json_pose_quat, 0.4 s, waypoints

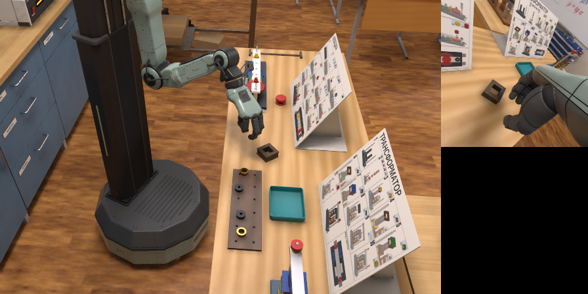R 526 -56 99, 0 1 -100, 88 -48 0, 37, tips 19 28 149, 30 84 149, 8 84 150, -14 49 79. Base. Camera 983 -1142 1053, -35 66 -66, 88 48 2
{"arm": {"position": [0.526, -0.056, 0.099], "rotation": [0.005, -0.861, -0.509, -0.004], "gripper": 0.037, "thumb": [0.019, 0.028, 0.149], "index": [0.030, 0.084, 0.149], "middle": [0.008, 0.084, 0.150], "ring": [-0.014, 0.049, 0.079]}, "base": [0.000, 0.000, 0.000]}

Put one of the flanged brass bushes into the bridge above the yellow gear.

{"arm": {"position": [0.575, -0.180, 0.062], "rotation": [-0.002, -0.923, -0.384, 0.001], "thumb": [0.020, 0.028, 0.149], "middle": [0.008, 0.085, 0.150]}, "base": [0.000, 0.000, -0.001]}
